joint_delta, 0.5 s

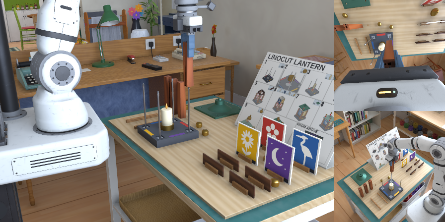R joints -10 10 114 0 56 4, 492 79 1132, 1 0 -100, 11 -99 0, 24. Torso joints 572. Base. Camera -30 -1060 1368, 34 88 -33, 93 -37 -3

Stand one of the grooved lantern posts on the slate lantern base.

R501509511500480499489
